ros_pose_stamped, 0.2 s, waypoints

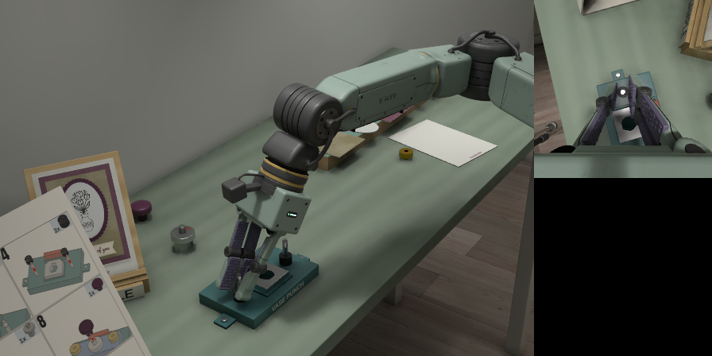R 646 298 45, 12 49 -87, 97 -23 0, 17. Base. Camera 65 882 660, 58 -65 -48, -76 -65 -4
pose: {position: {x: 0.6461, y: 0.2975, z: 0.0455}, orientation: {x: -0.758, y: -0.599, z: -0.204, w: 0.160}}
gripper: {position: 0.0174}
base: {forward: 0.0000, left: 0.0000, turn_left: 0.000}

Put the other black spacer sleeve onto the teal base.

pose: {position: {x: 0.6462, y: 0.2976, z: 0.0443}, orientation: {x: -0.758, y: -0.599, z: -0.204, w: 0.160}}
gripper: {position: 0.0324}
base: {forward: -0.0001, left: 0.0000, turn_left: 0.000}
